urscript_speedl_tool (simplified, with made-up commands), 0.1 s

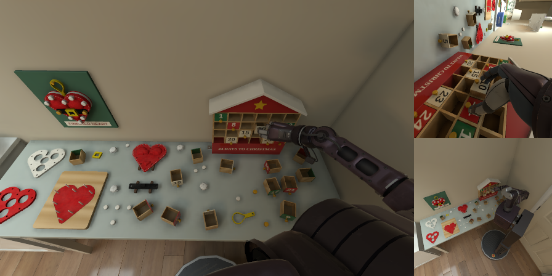R 237 532 450, 1 63 78, -100 -1 2, 60, tips 12 3 105, 20 76 106, 6 76 105, -8 34 55, -18 32 50. Base. Head -26 52. Camera 1522, 0 78 62, 100 0 0

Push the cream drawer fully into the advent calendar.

speedl(in_tool([-0.036, -0.002, 0.045, 0.00, 0.00, 0.00]), a=5)
rq_move(64)
set_thumb([0.000, 0.000, 0.000])
set_index([0.000, 0.000, 0.000])
set_middle([0.000, 0.000, 0.000])
set_ring([0.000, 0.000, 0.000])
set_little([0.000, 0.000, 0.000])
set_base([0.000, 0.000, 0.00])
set_head([0.00, 0.00])
